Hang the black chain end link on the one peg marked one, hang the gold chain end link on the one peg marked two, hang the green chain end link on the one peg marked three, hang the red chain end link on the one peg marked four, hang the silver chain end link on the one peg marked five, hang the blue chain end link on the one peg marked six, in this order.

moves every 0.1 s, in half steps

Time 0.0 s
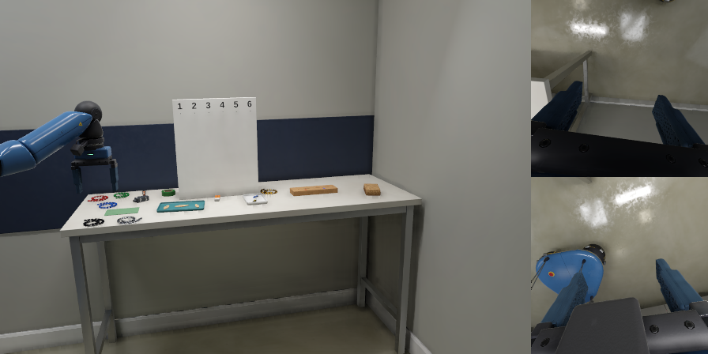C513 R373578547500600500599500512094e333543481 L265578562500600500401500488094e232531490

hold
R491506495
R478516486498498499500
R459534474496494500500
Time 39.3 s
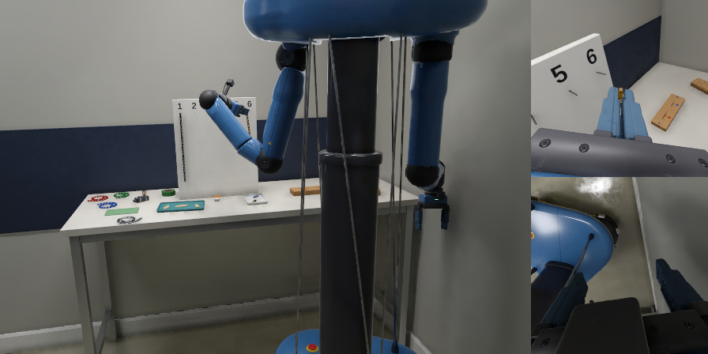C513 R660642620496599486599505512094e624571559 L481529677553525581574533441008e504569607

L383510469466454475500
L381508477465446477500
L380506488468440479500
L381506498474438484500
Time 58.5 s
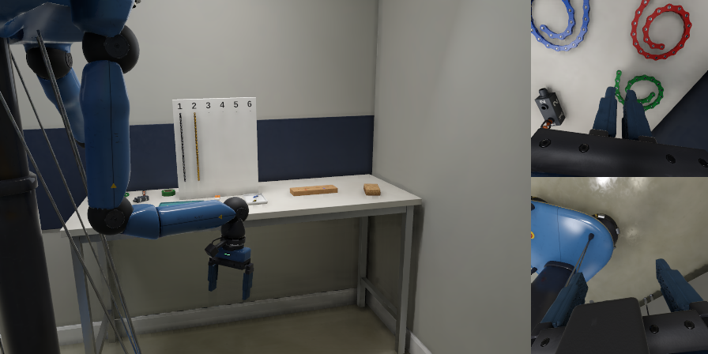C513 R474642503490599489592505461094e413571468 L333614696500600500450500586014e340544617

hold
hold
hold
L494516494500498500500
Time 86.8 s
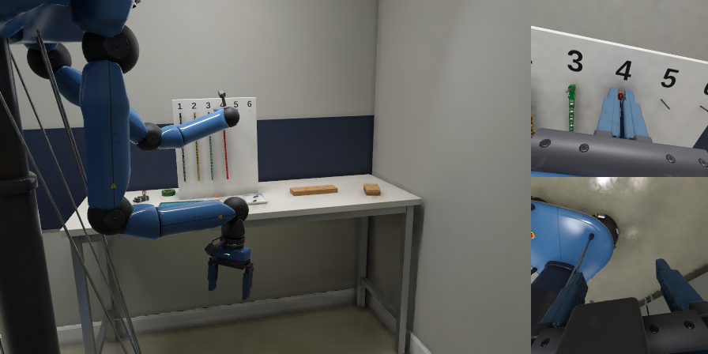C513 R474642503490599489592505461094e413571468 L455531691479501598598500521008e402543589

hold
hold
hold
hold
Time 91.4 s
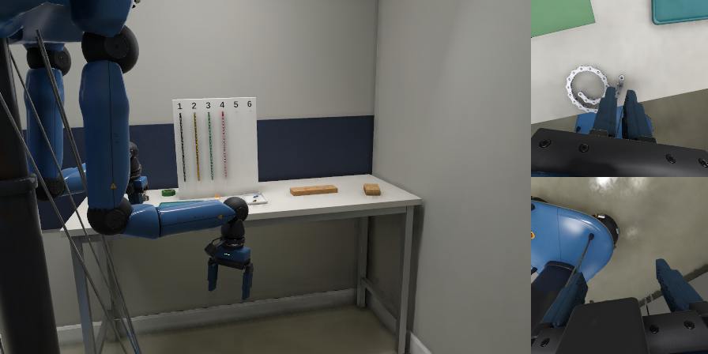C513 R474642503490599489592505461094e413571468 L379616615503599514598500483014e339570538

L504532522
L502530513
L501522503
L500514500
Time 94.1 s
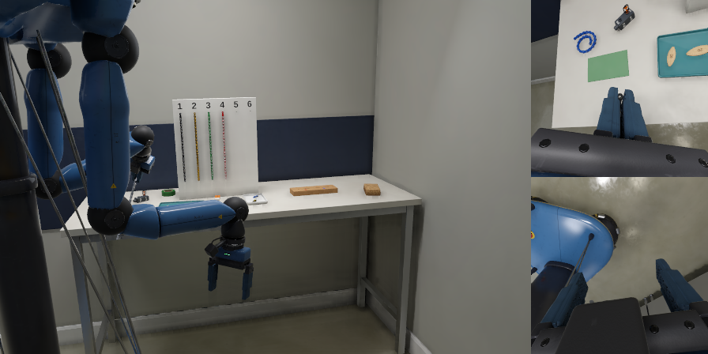C513 R474642503490599489592505461094e413571468 L379582619465571561591542504008e336571545

L495374504565476510500
L501376507569478503500
L510376510571482499500
L526380516570488496500
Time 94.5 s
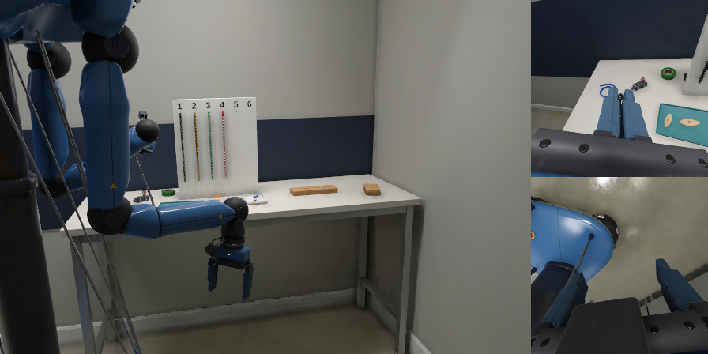C513 R474642503490599489592505461094e413571468 L381555620453533582587532537008e339571549

L544384523569494494500
L566400533562502494500
L587420541552510496500
L597442552539514498500
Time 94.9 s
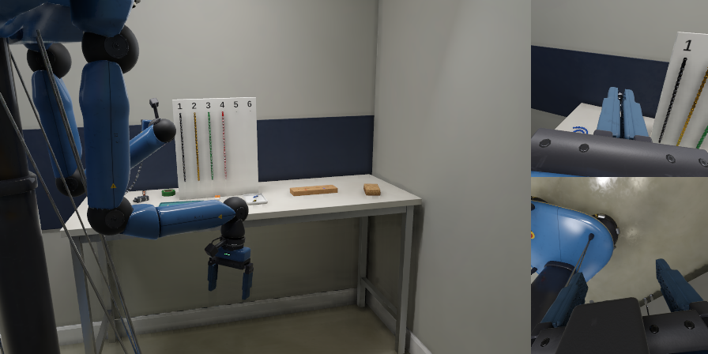C513 R474642503490599489592505461094e413571468 L396535628456498590589510544008e352571553

L602460556526516498500
L604476560518516496500
L605486563512516495500
L606492565506516494500
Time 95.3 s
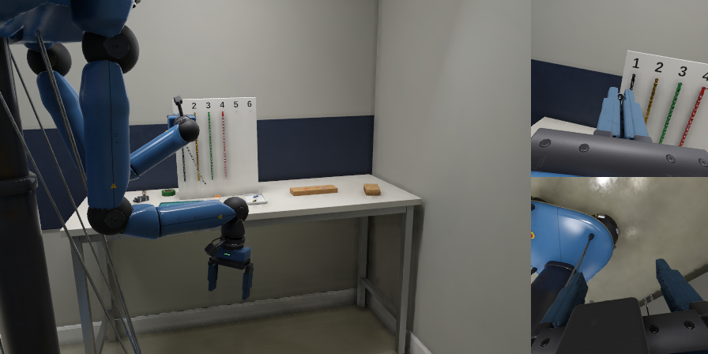C513 R474642503490599489592505461094e412571468 L416530639464488593593502536008e368569560

L604496564501516494500
L604498564498512492500
L603500566496510491500
L603498566495510493500
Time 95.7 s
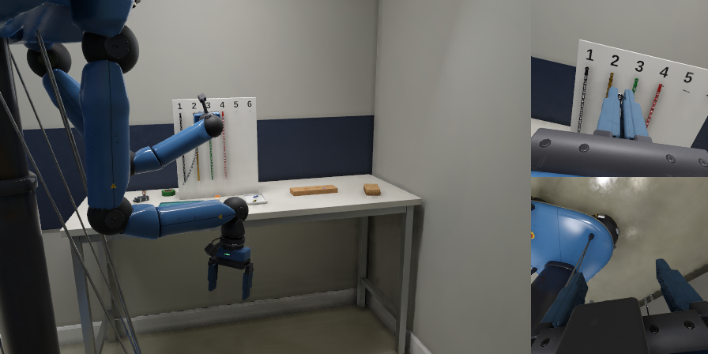C513 R474642503490599489592505461094e412571468 L442529655472490596596496528008e386561568

L600498567494508494500
L595496573494506499500
L588498576493506501500
L573500575493506501500
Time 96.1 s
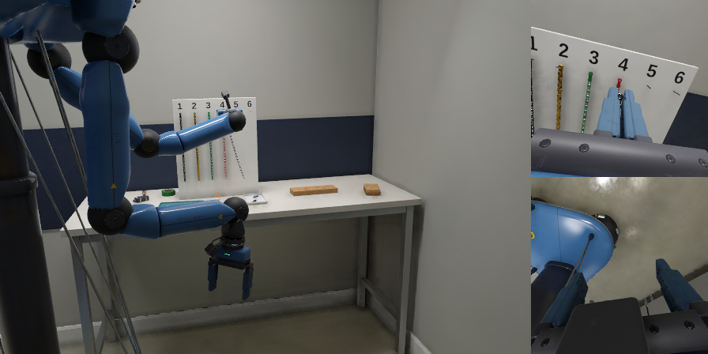C513 R474642503490599489592505461094e412571468 L460529669475494597597496525008e403547578

L558500574492506502500
L541502563490506502500
L528502549490504502500
L519502533
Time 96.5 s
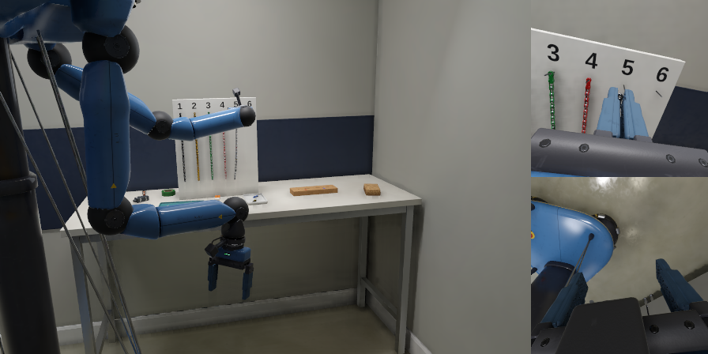C513 R474642503490599489592505461094e413571468 L470529682478499598598499522008e413533587

L511500522496502503500
hold
hold
hold
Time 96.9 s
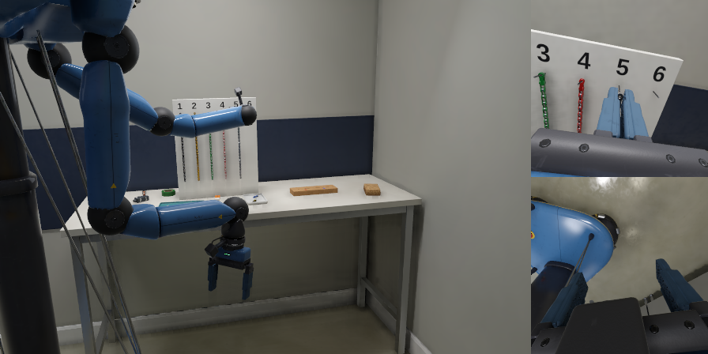C513 R474642503490599489592505461094e413571468 L472529685479500598598500521008e414530589

hold
hold
hold
hold
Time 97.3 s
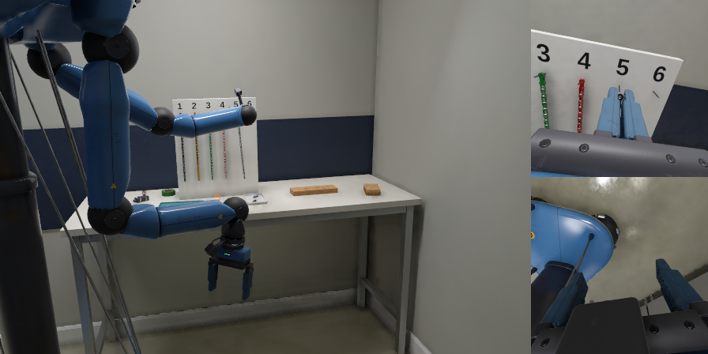C513 R474642503490599489592505461094e413571468 L472529685479500598598500521008e414530589

hold
hold
hold
hold
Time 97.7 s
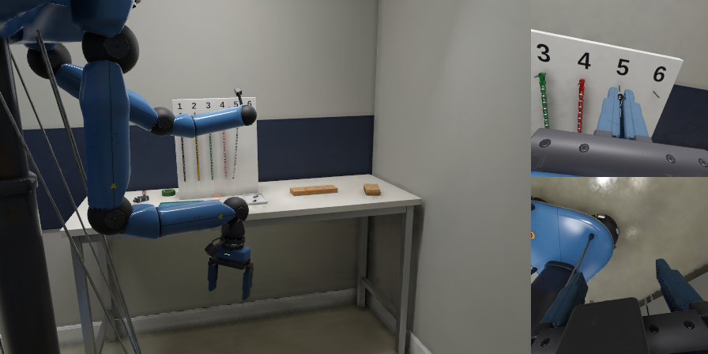C513 R474642503490599489592505461094e413571468 L472529685479500598598500521008e414530589

hold
hold
hold
hold
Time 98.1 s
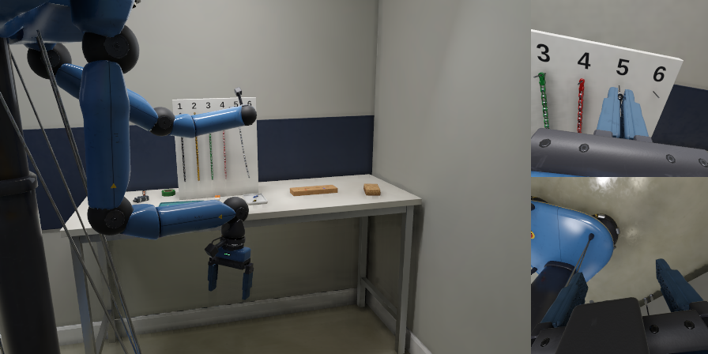C513 R474642503490599489592505461094e413571468 L472529685479500598598500521008e414530589

hold
hold
hold
L500500509
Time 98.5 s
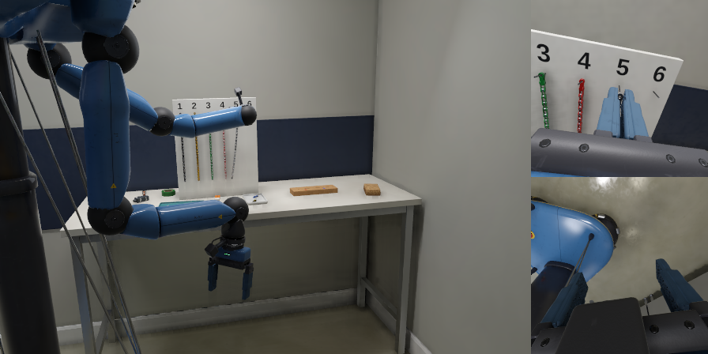C513 R474642503490599489592505461094e413571468 L472529685479500598598500521008e414530589

L498502517
L495502518
L497504514
L497502510
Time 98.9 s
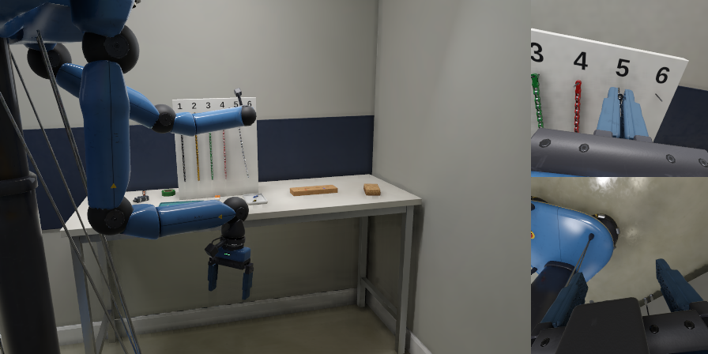C513 R474642503490599489592505461094e413571468 L471530688479500598598500521008e414528591

L498500508
L499498506
L497498505
L497500505
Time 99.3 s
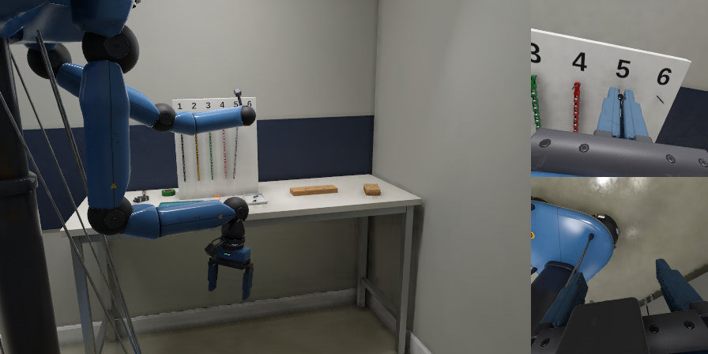C513 R474642503490599489592505461094e413571468 L471530690479500598598500521008e414527592

L499500506
L499500506
L498500508
L497500510
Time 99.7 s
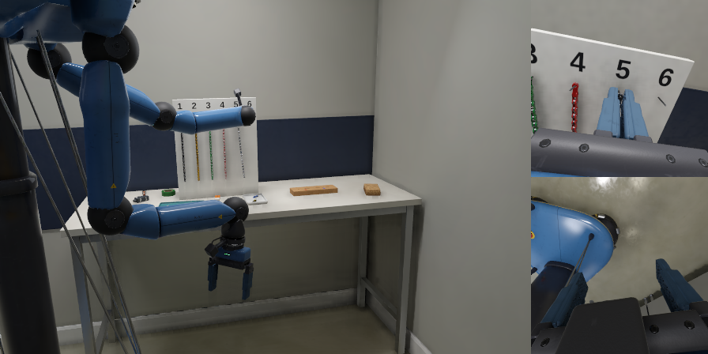C513 R474642503490599489592505461094e413571468 L471530692479500598598500521008e415526593

L496500512
L497500510
L497500510
L498500508
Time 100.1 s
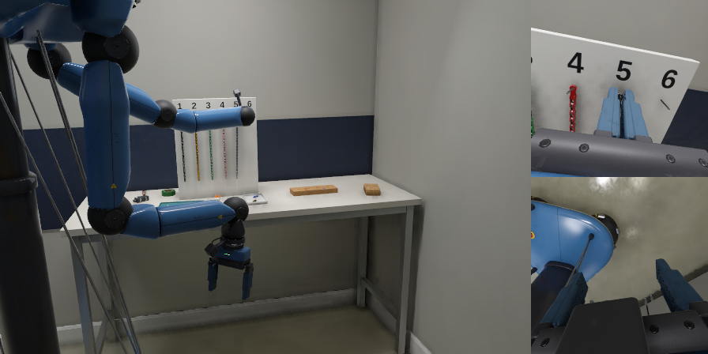C513 R474642503490599489592505461094e413571468 L470531694479500598598500521008e415524594

hold
hold
hold
hold
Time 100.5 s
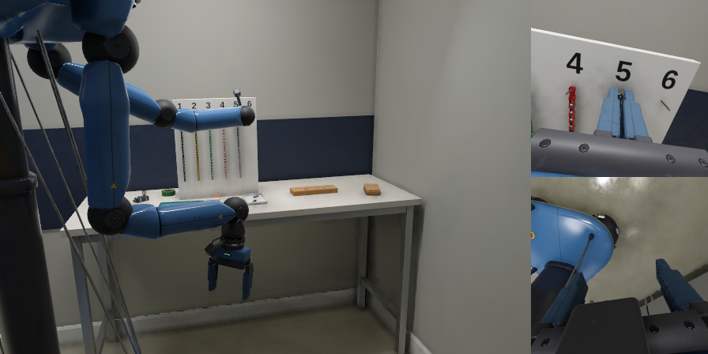C513 R474642503490599489592505461094e413571468 L470531694479500598598500521008e415524595

hold
hold
hold
hold
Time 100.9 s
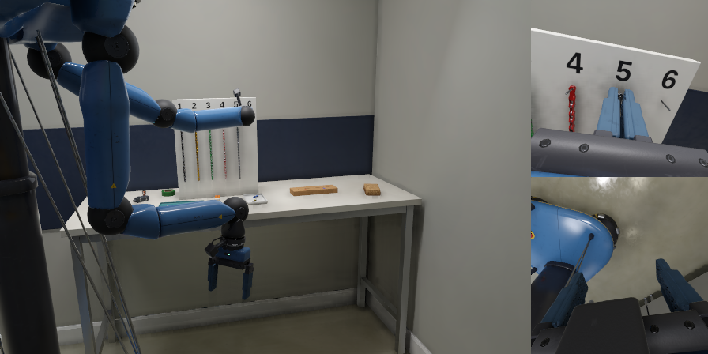C513 R474642503490599489592505461094e413571468 L470531694479500598598500521008e415524595

hold
hold
hold
hold
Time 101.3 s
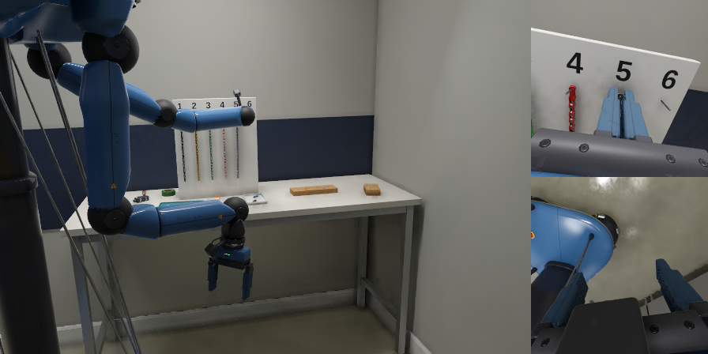C513 R474642503490599489592505461094e413571468 L470531694479500598598500521008e415524595

hold
hold
hold
hold
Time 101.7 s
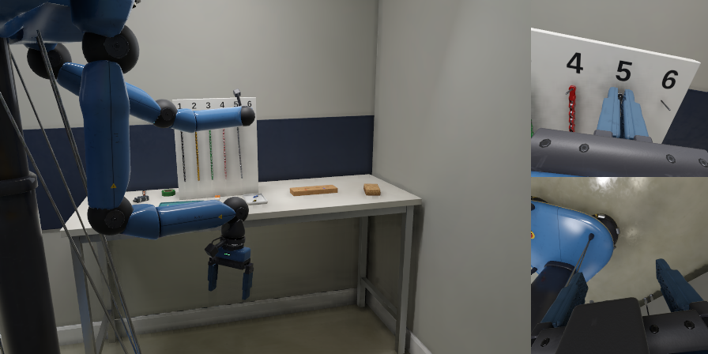C513 R474642503490599489592505461094e413571468 L470531694479500598598500521008e415524595

hold
hold
hold
hold
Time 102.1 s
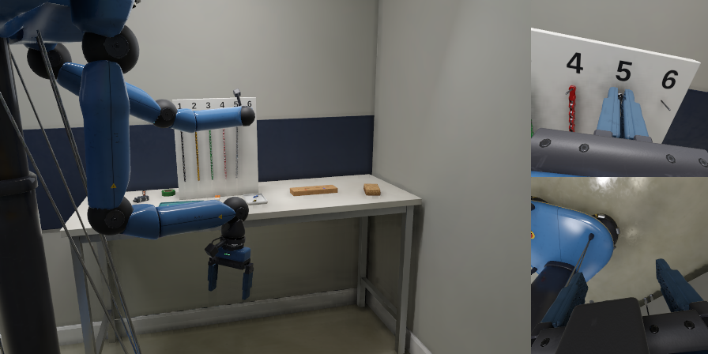C513 R474642503490599489592505461094e413571468 L470531694479500598598500521008e415524595

hold
hold
hold
hold
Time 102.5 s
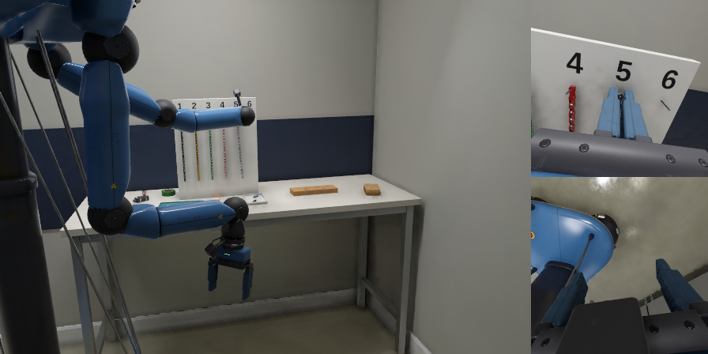C513 R474642503490599489592505461094e413571468 L470531694479500598598500521008e415524595

hold
hold
L500500500500500500515
L500500500500500500512
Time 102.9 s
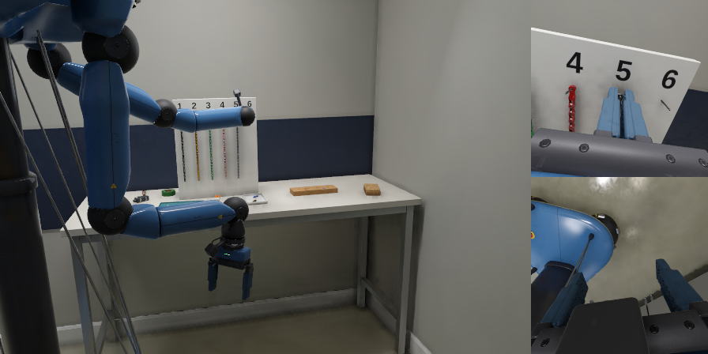C513 R474642503490599489592505461094e413571468 L470531695479500598598500521008e415524595

hold
hold
hold
L500498496
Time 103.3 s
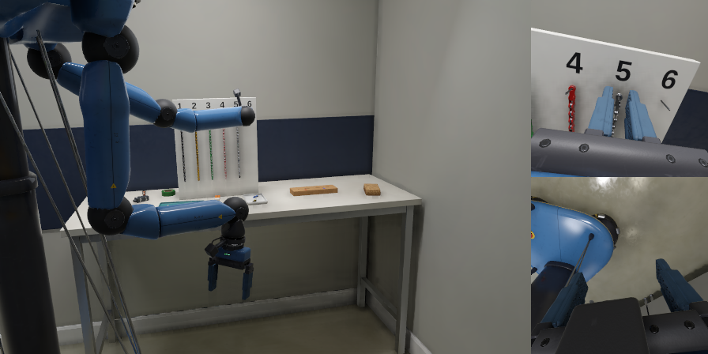C513 R474642503490599489592505461094e413571468 L470531694479500598598500521020e415524595

L500498491
L502496479
L506494467501500498500
L498496456499496486500
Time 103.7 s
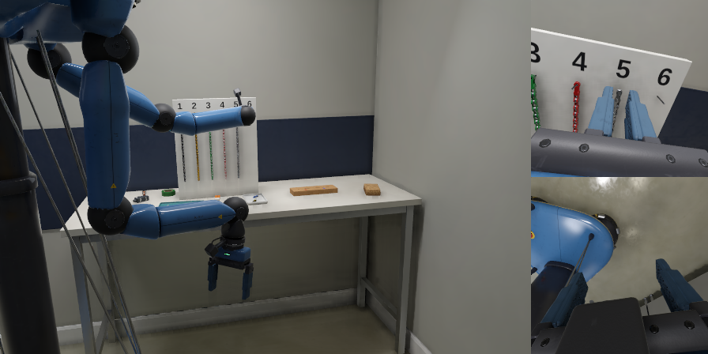C513 R474642503490599489592505461094e413571468 L471530689479501598598498521020e414527592

L485500451499492468500
L467504455499488443500
L450512462498482422500
L435518468497478412500
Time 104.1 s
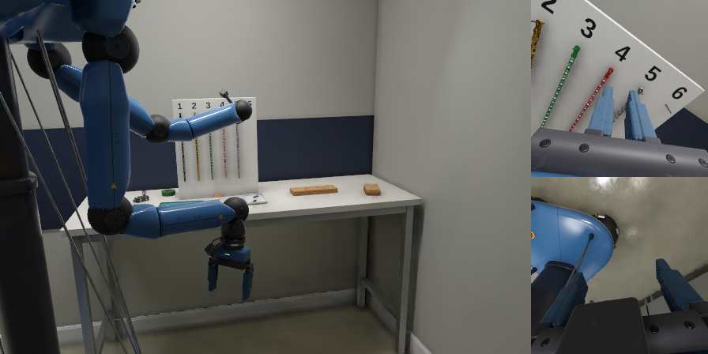C513 R474642503490599489592505461094e413571468 L463532679472514595583454531020e410536586

L427522470495476411500
L419524473495474411500
L414526475494474413500
L407526475491476414500
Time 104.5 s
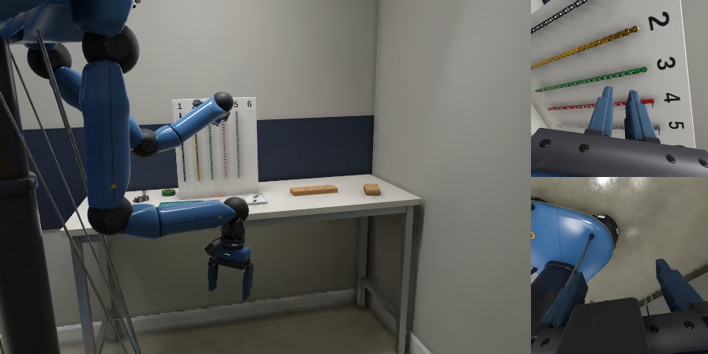C513 R474642503490599489592505461094e413571468 L445538673473538589530416545020e400547584

L398528475490478416500
L391526476490484425500
L387522478492490434500
L387516483495500450500
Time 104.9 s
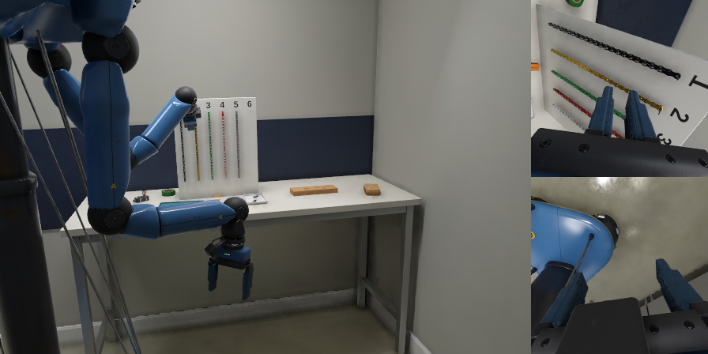C513 R474642503490599489592505461094e413571468 L424542668489553584483416551020e381560580

L388514488497508467497
L393522505497518489500
L398534525497526510500
L412548551496524525500
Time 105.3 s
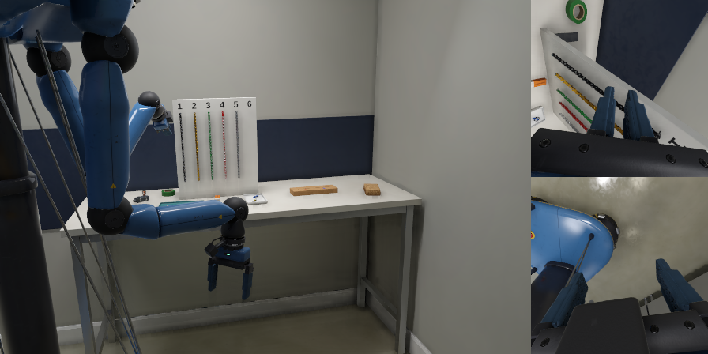C513 R474642503490599489592505461094e413571468 L400548669506556583481420556017e362568573

L430560572490520536500
L442568580484516539500
L445570582480512537500
L445570582476508537500
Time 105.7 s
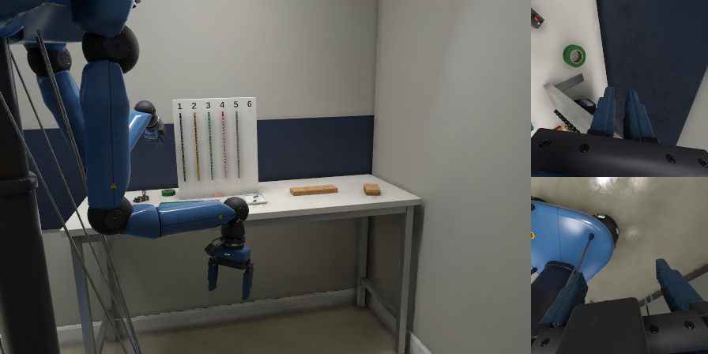C513 R474642503490599489592505461094e413571468 L384564688498568574513427567017e359566580

L442570580470504536497
L437566575463502535500
L434562569459500535500
L432552556455498533500
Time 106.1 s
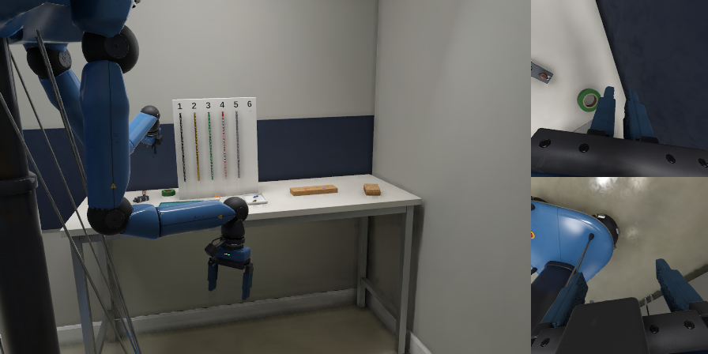C513 R474642503490599489592505461094e413571468 L372577703482581555529451582017e361557599

L432538543452494531500
L438518524450488530500
L441502505452484531500
L440488484455478533500
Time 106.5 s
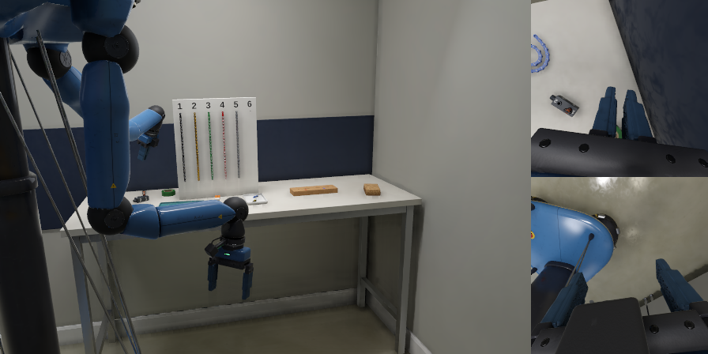C513 R474642503490599489592505461094e412571468 L356583708456588516527496596014e363540619

L439478465459472535500
L424492460479464527500
L404520467502460517500
L393542475519462503500
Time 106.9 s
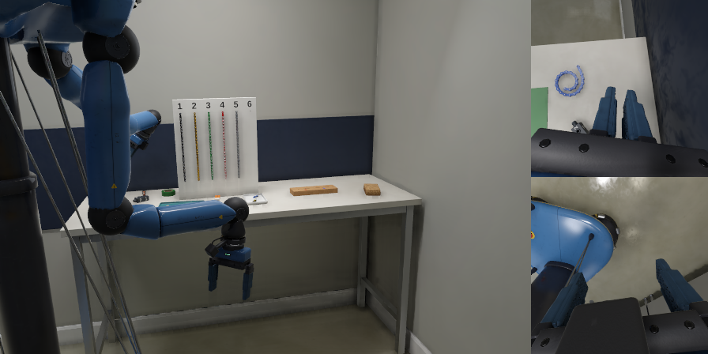C513 R474642503490599489592505461094e413571468 L337584701441581492499509600014e360530627

L392544481531464489500
L398540480538466479500
L406530477543468475500
L429518476539474478500
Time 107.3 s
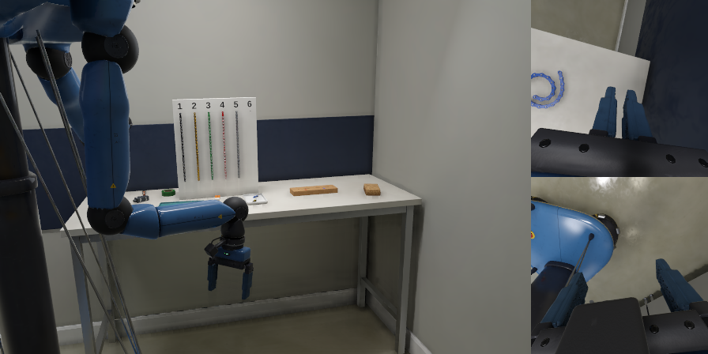C513 R474642503490599489592505461094e413571468 L315593696456590504472483595014e346545616

L457508482527482483500
L481502490515490490500
hold
hold
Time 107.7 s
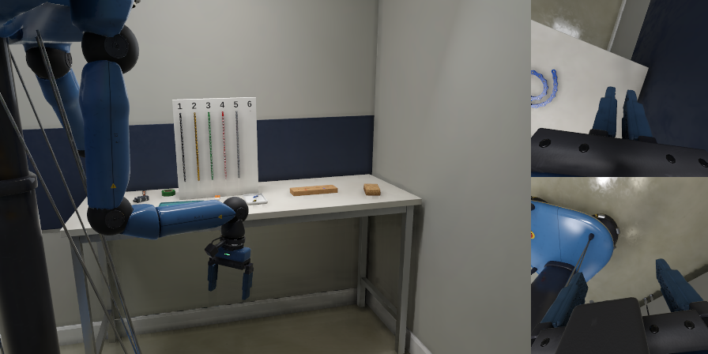C513 R474642503490599489592505461094e413571468 L312593694462592510465475590014e342551609

hold
hold
B504498500
B512492500
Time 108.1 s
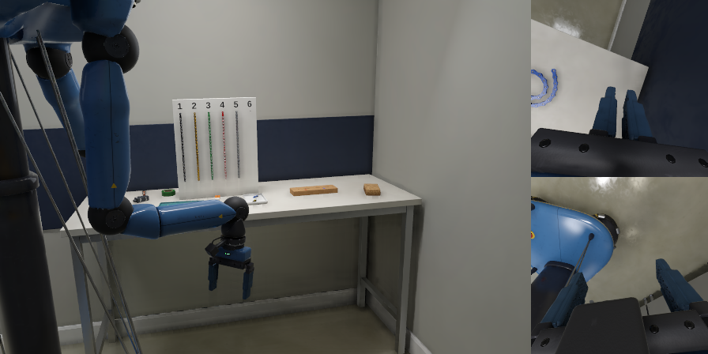C513 R474642503490599489592505461094e413571469 L312593694462592510465476591014e342551610

B520485500
B525482500
B525482500
B519486500
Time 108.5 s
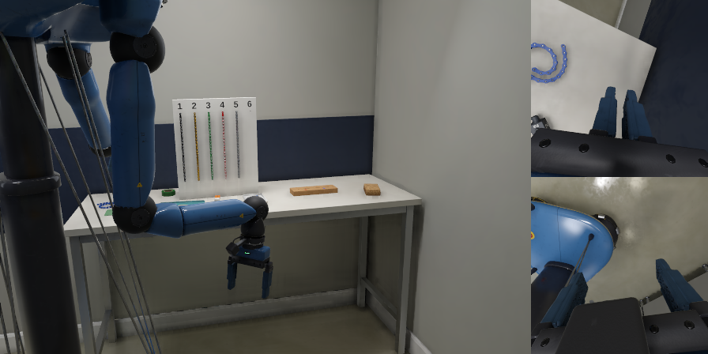C513 R489642505489599489592506461094e425571470 L327593696461592510465476591014e354551611

B509493500
hold
hold
hold
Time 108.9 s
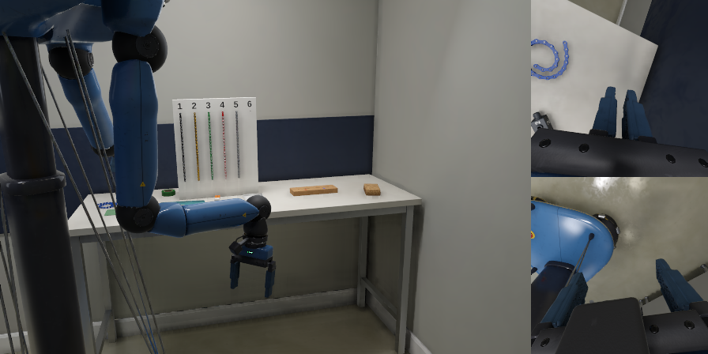C513 R489641505490599489592505461094e428571471 L326593696462592510465476591014e357551612

hold
hold
L504498500502500501500
hold
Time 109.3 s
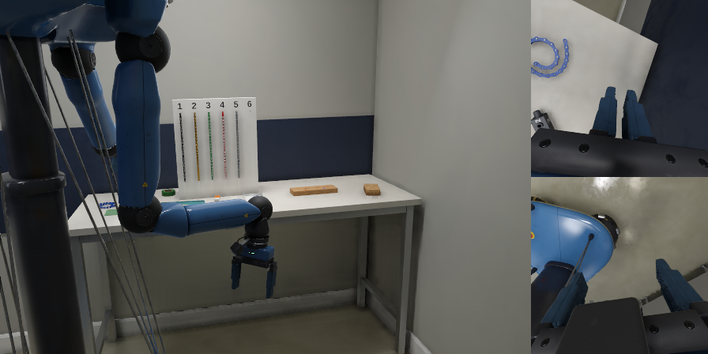C513 R490642505490599489592505461094e428571471 L328593696461592510465475590014e357551611

hold
hold
L497500485496494498500
L495500463491488495500
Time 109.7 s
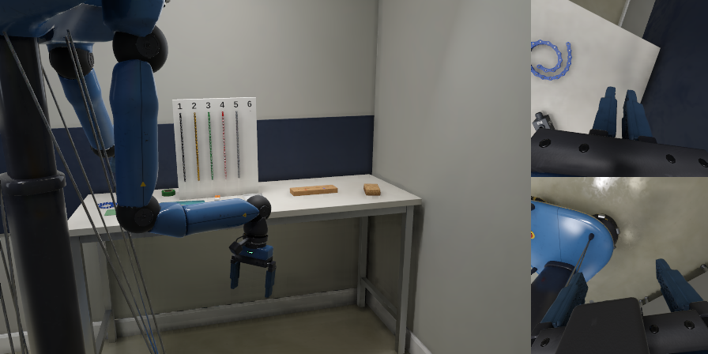C513 R489642505490599489592505461094e428571471 L326593694462592507462477590014e357551611

L488504437484482492500
L484510419479476489500
L482530418479476484500
L484552428485480481500
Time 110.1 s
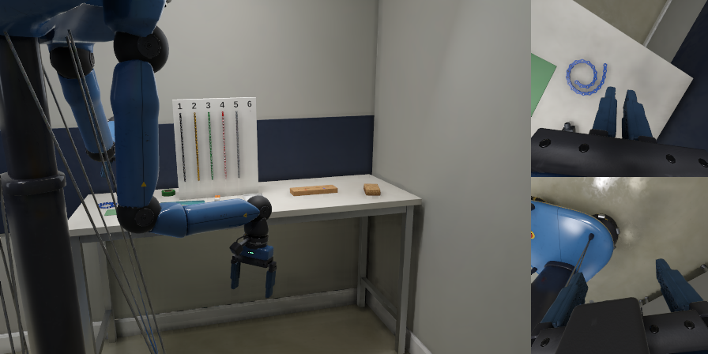C513 R490642505490599489592505461094e428571471 L323598677472595489446494584014e354554607

L490570454496486478500
L497576480505490478500
L499562493508494481500
L501542498507496488500
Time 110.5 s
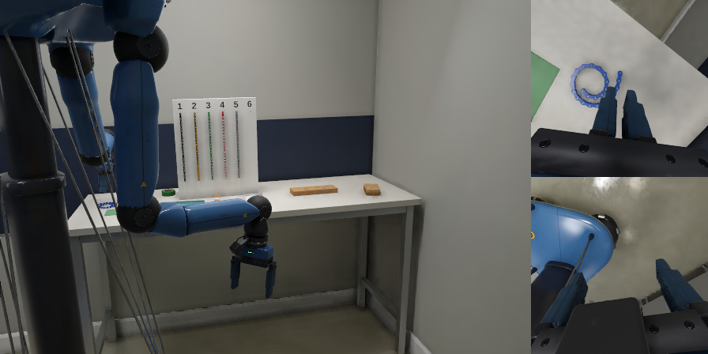C513 R490642505490599489592505461094e428571470 L322613672487599490440500580014e351557601

L500520500506498494500
hold
hold
hold
L500500500
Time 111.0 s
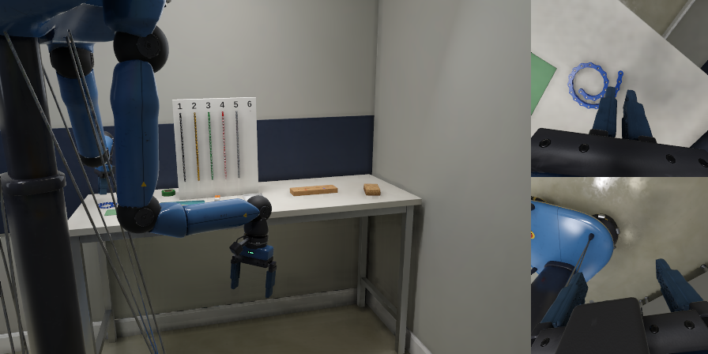C513 R490642505490599489592505461094e428571471 L323614673489599492440500580014e350558600

hold
hold
L503500499
hold
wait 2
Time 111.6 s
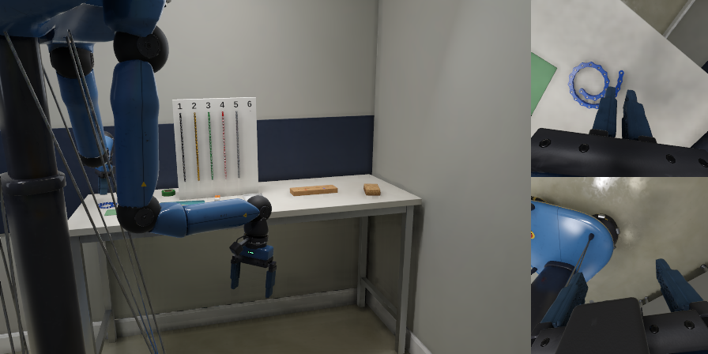C513 R490642505490599489592505461094e428571470 L323614673489599492440500580014e350558600

L489514492500498500500
L477530483
L478534482
L486532488
